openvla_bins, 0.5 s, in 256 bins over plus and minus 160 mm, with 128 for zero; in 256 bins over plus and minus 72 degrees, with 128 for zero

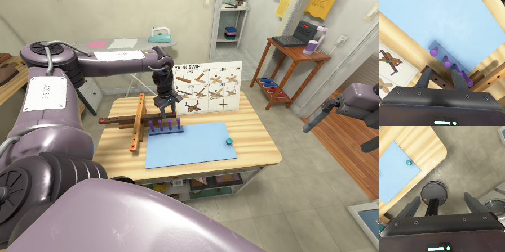R 356 25 323, 0 63 77, 88 36 -30, 110. L -109 -67 707, 0 63 77, -72 54 -44, 52. Base. Head 28 51. Camera 643, 0 -63 -78

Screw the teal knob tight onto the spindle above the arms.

128 128 128 128 128 128 255 196 153 123 128 105 101 120 128 128 128 128 128
